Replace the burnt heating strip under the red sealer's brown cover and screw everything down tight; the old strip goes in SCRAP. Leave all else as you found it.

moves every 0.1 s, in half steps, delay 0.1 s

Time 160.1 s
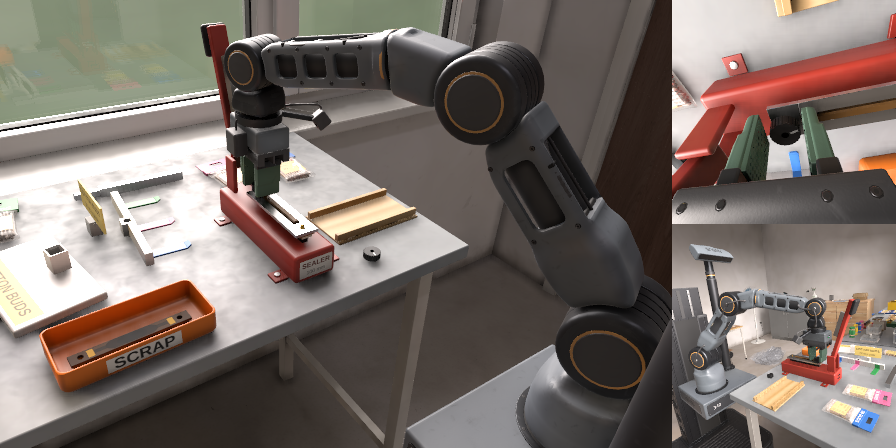C532 R476606447500600500563500423034e545548400

R500498500498392500500
R500500500498390500500
R500500500500390502500
R500500500500390502500
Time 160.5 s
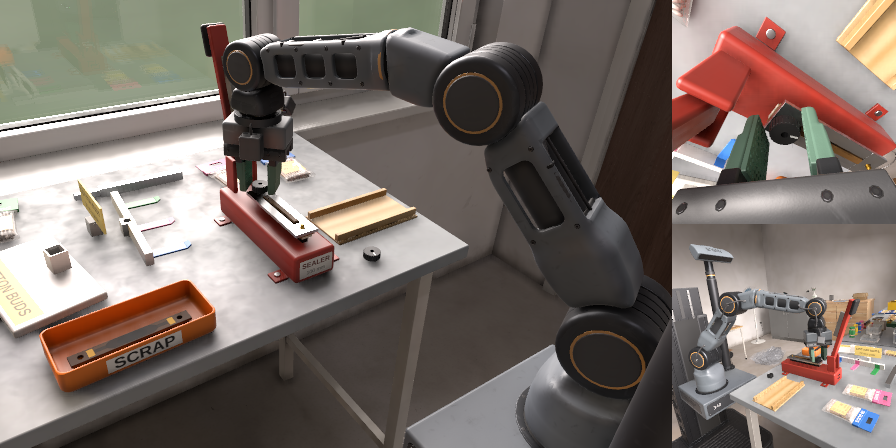C532 R476606447500600500600500494034e545548401

R500500500500390500500
R500500500500392500500
R500500500500392500500
R500500500500390500500
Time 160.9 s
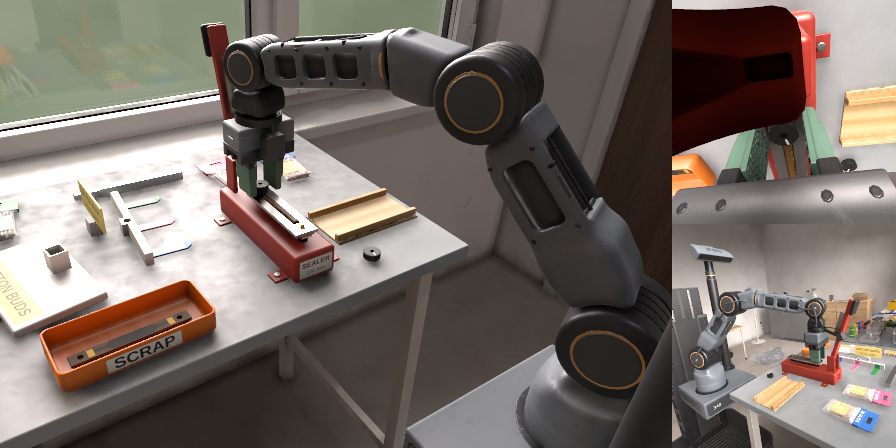C532 R476606447500600500571500570034e546548400

R500500500498390500500
R500500500498390500500
R500500500500390500500
R502500500500390502500
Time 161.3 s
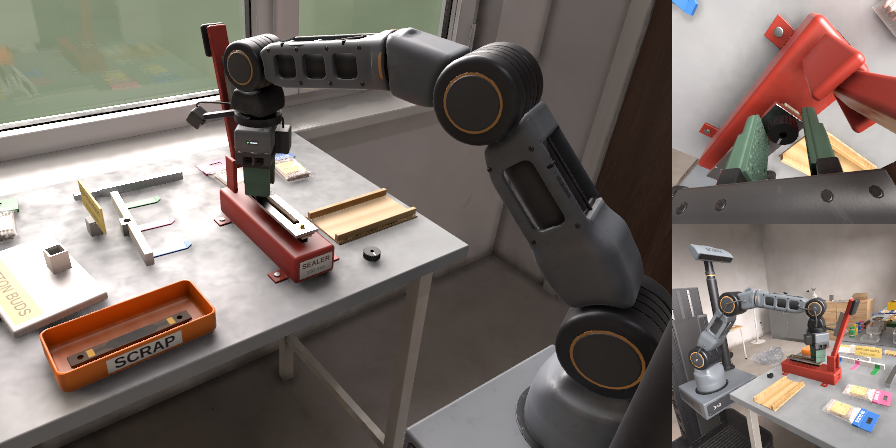C532 R476606447500600500496500600034e545548401

R502498500500392502500
R500498500500392500500
R498500500500390500500
R500502500500390500500
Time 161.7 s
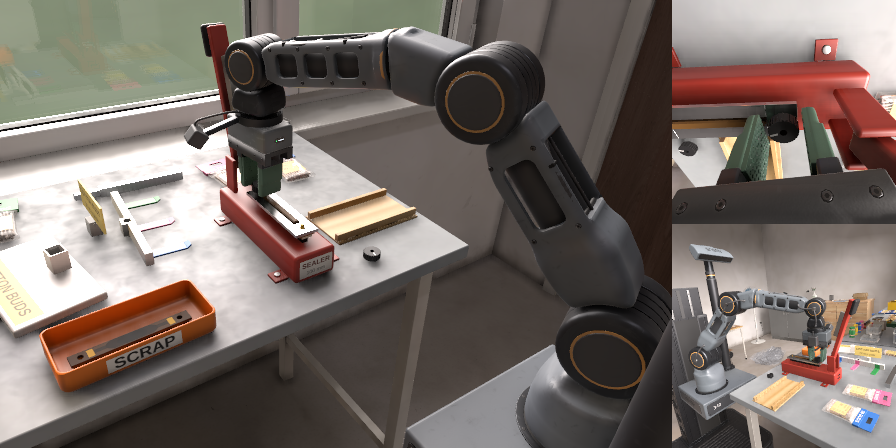C532 R477605447500600500424500565034e546548400

R502500500500392500500
R500500500500398500500
R500500500498414502466
R500500500498448502500
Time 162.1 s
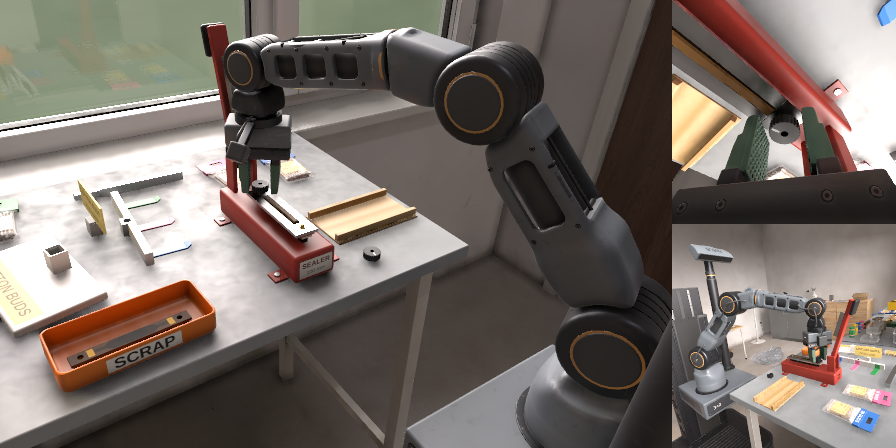C532 R476606447500600501401500489034e545548400

R500498500500480500500
hold
R500500500
hold
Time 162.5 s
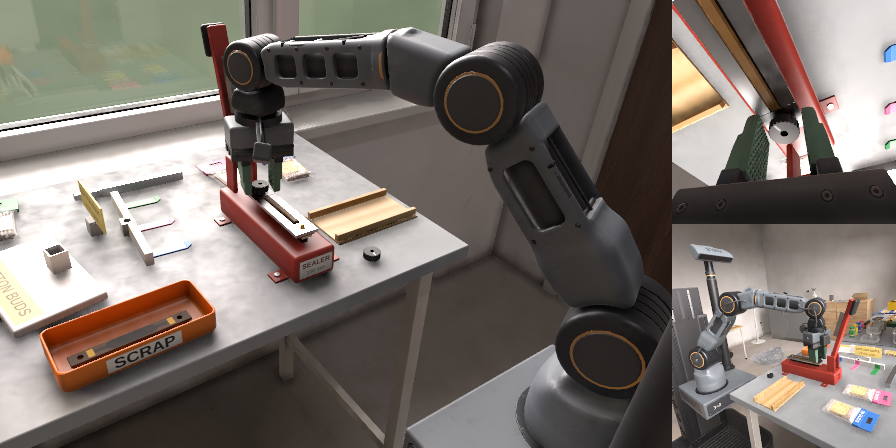C532 R476605447500600500406500466034e546548400

hold
hold
hold
hold
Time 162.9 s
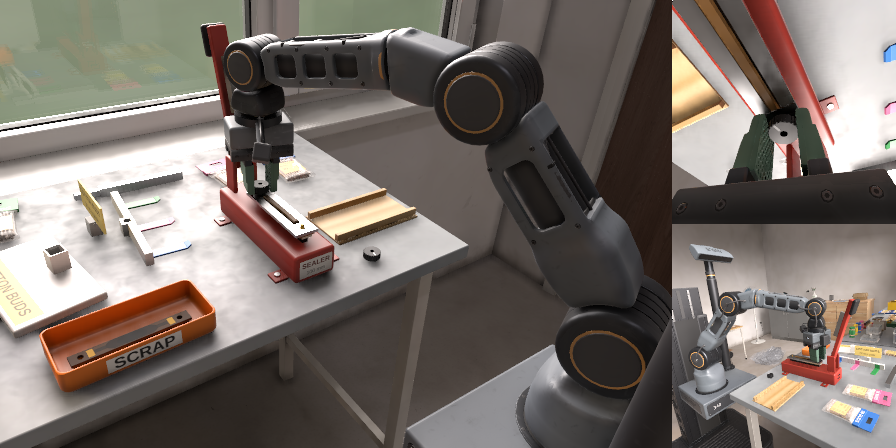C532 R476605447500600500406500466024e545548400

R500500500500546500500
R500500500500592500500
R500500500500608500500
R500500500500610498500
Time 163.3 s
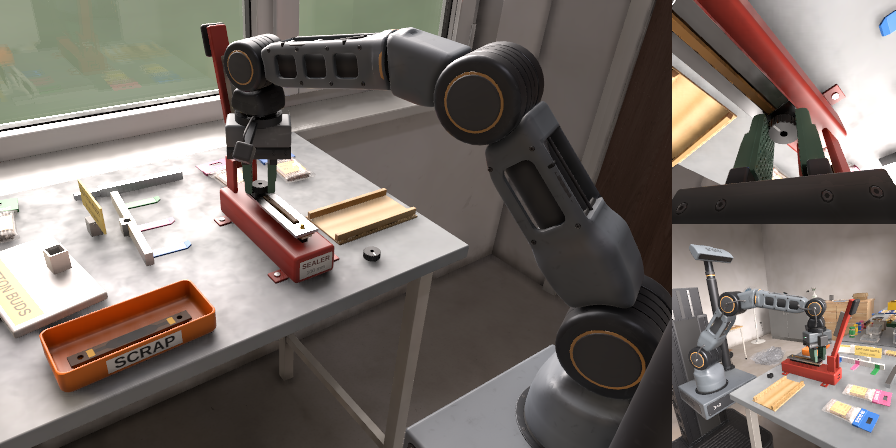C532 R476605447500600500400500500024e546548400

R500500500500610498500
R500500500500610498500
R500500500500610498500
R500500502500608498500
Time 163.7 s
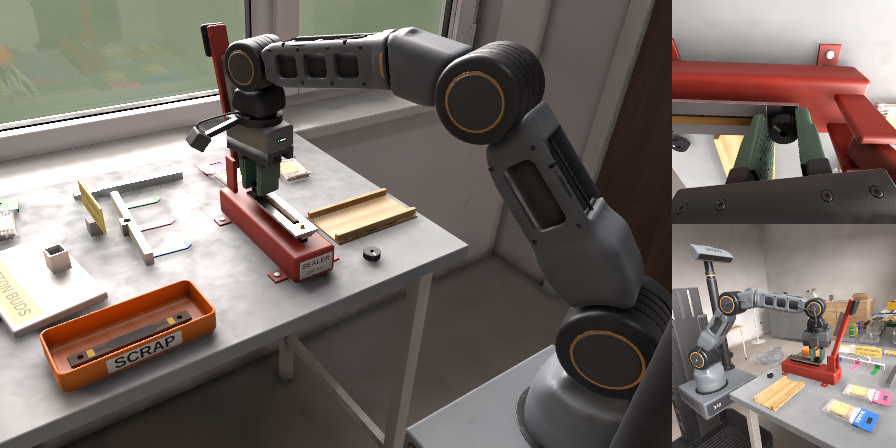C532 R476606447499600500433499574024e546548400

R500500502500608498500
R500500502500610500500
R500500502500610500500
R500500502500610500500
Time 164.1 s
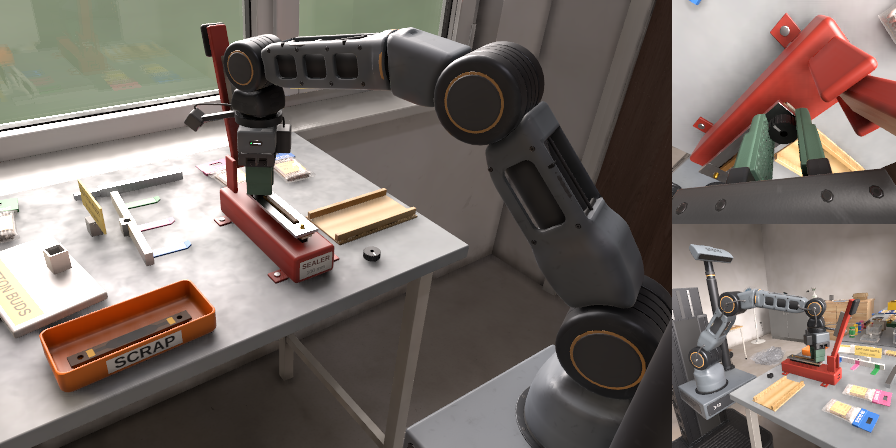C532 R477606447500600500509500600024e546548400

R500500502500610498500
R500500502500610498500
R500500502502610498500
R500500502502610498500
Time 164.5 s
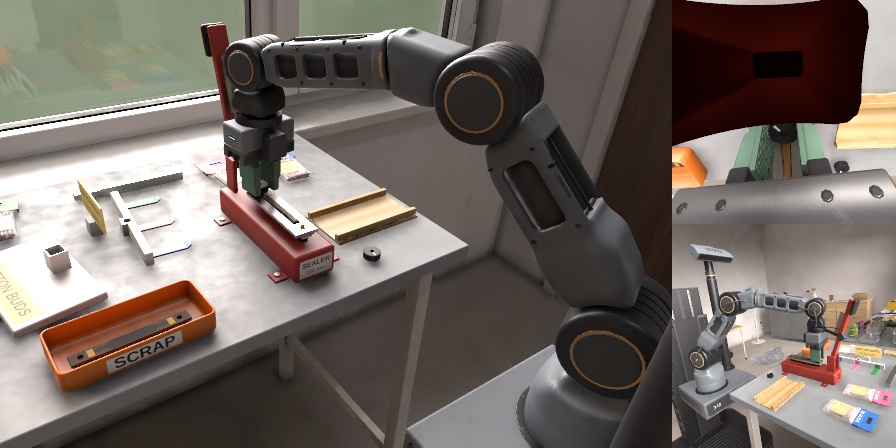C532 R476606447500600499579501561024e546548400

R500500502502610498500
R500500502502610498500
R500500502500610498500
R500500502500610498500
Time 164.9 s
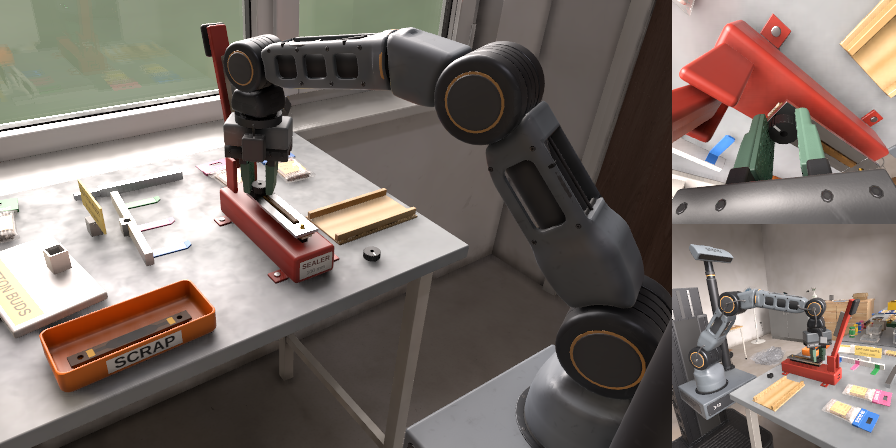C532 R476606447500600500598500482024e546548400

R500500502500610498500
R502500502500610498500
R502500502500610498500
R500500502500608498500
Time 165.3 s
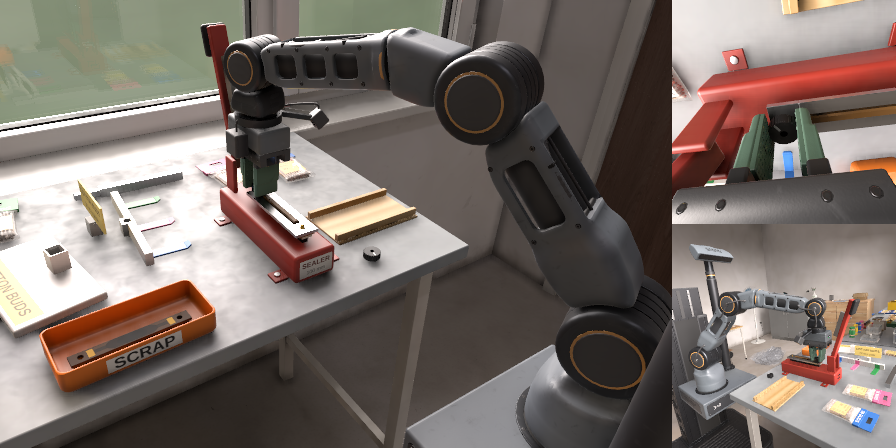C532 R476606447500600500553500415024e546548400

R500500502500594500500
R500500502500572500500
R500500502502550500500
R498500502502534500510
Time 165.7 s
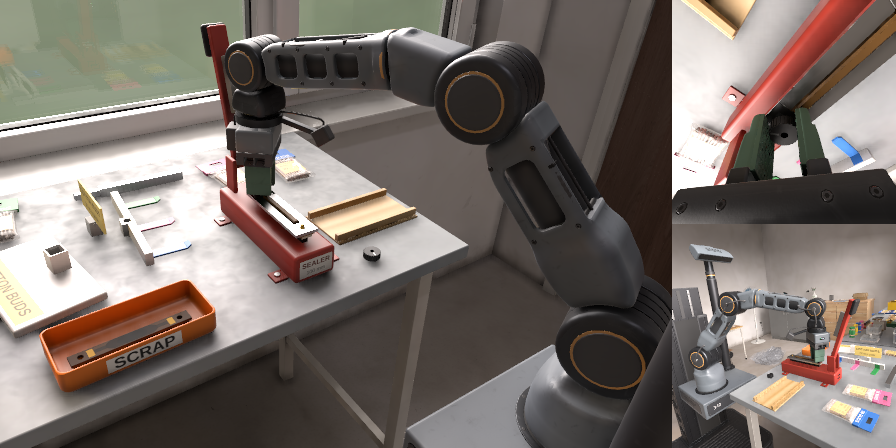C532 R477606447500600500489500401024e546548400

R498500502500520500500
R500500502500510500500
hold
hold
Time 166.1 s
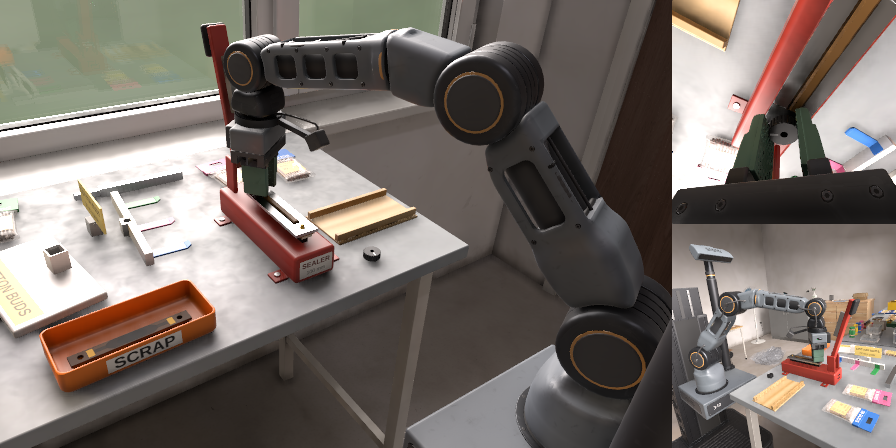C532 R476606447500600500473500404028e546548400

hold
hold
hold
R502476498500476500500
R508456496500450500500
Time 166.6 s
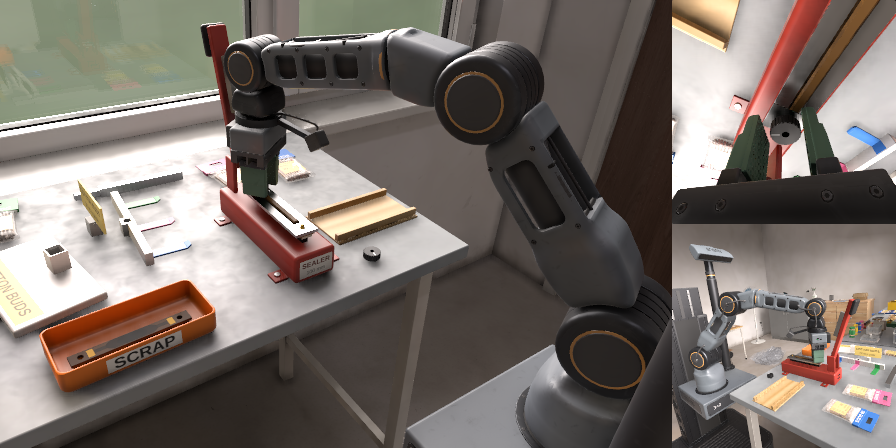C532 R477606447500600500472500404034e546548400

R521462485500432500500
R535486478498422500500
R545496474498418500500
R551500474500418500500
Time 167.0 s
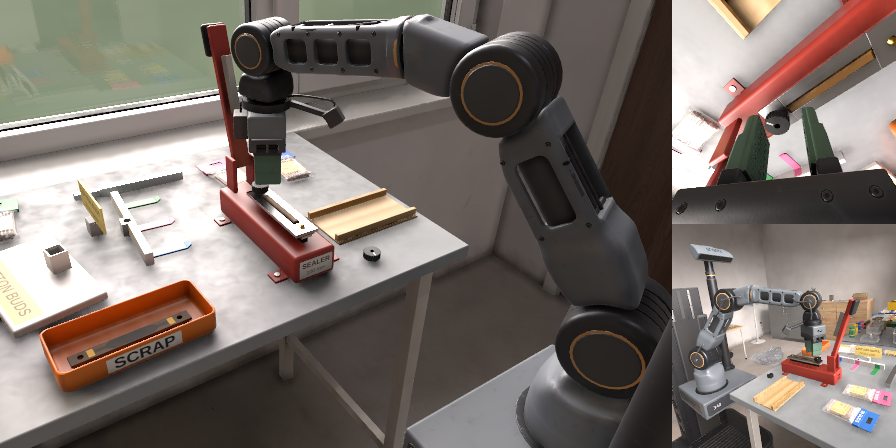C532 R481599444500600500520500402034e550544397

R553502476500418500500
R555504478500416500500
R557506479498416500500
R561504479498416500500
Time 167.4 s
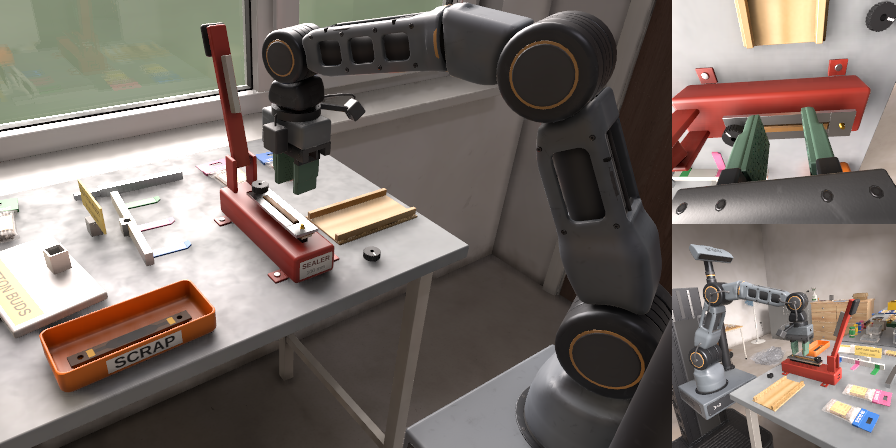C532 R492600439500600501574501432034e560537391

R559506481500418500500
R555510482500416500500
R553514482500416500500
R553522480500418500506
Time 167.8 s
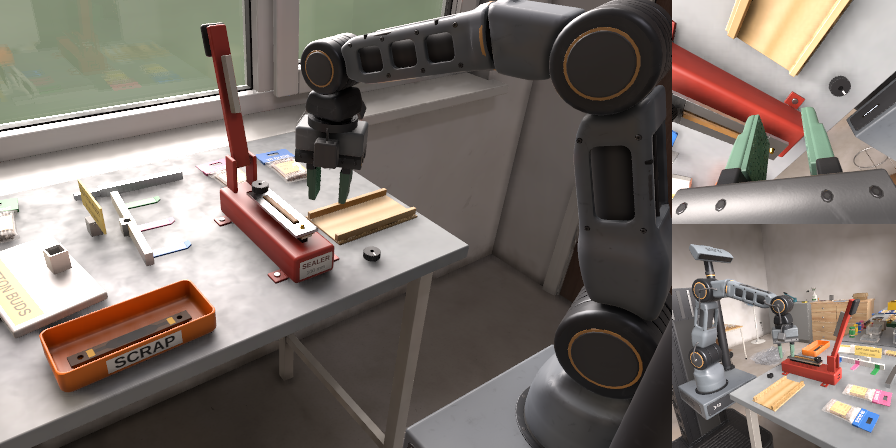C532 R505602434499600500599501490034e570532385

R555538478500418500500
R555550480500422498508
R543546484500438498500
R528536489498454500500
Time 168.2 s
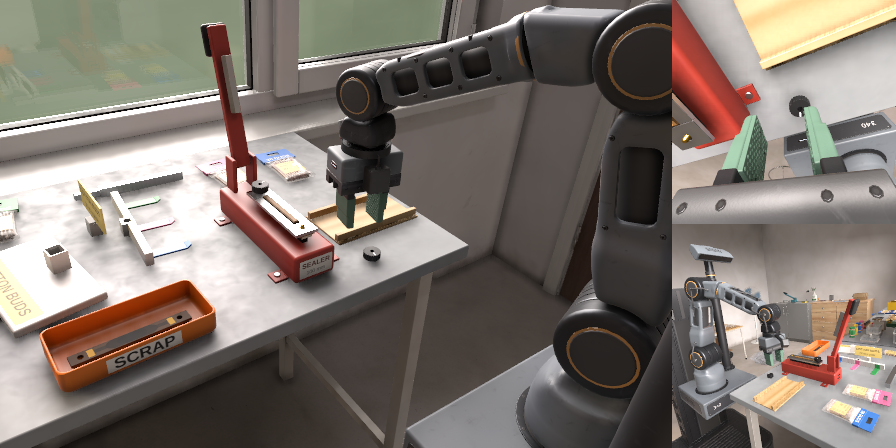C532 R517610430500600501587500549042e578530380

R514520493498476500500
R504506498500492500500
hold
R500500500
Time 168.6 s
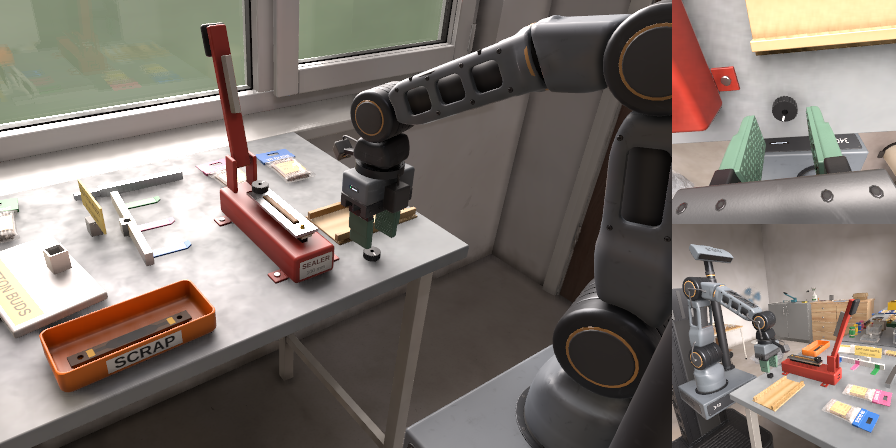C532 R521615428500600500575500567042e579530379

R500502500
R502518500
R502532500
R502536500
R502530500
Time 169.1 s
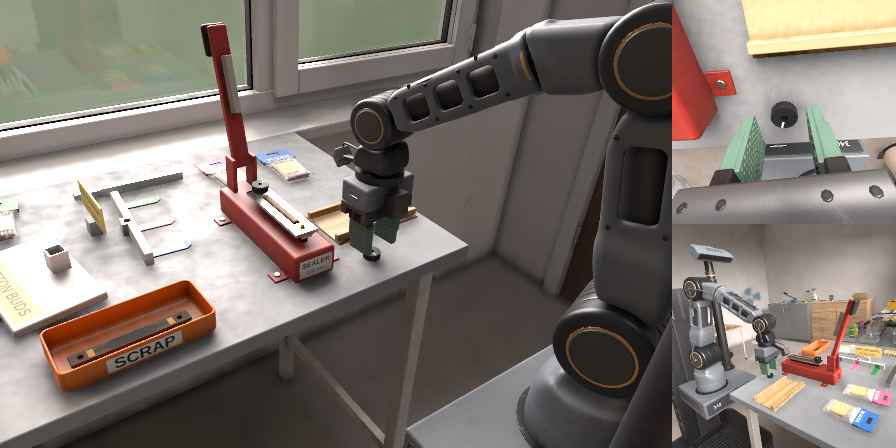C532 R521618428500600500575500567042e578530380

R500516500
hold
hold
R500500500500500500460
R500500500500500500460
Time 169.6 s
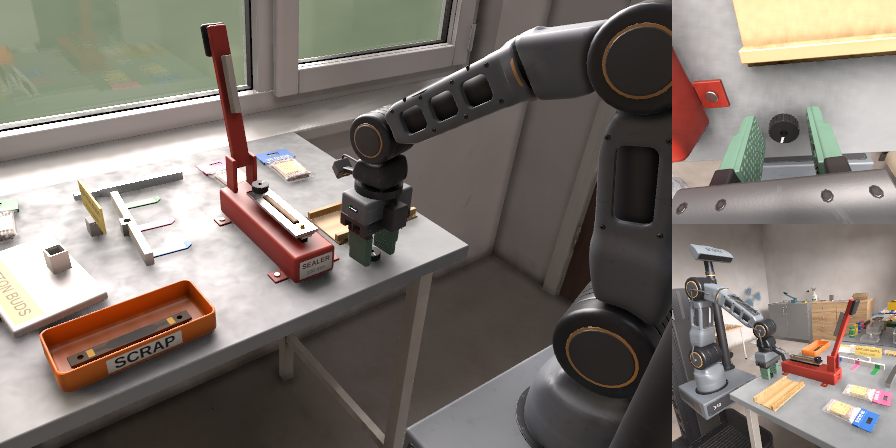C532 R521623428500600500575500567042e577530381

R500500500500500500460
hold
R500500500500500500463
hold
hold
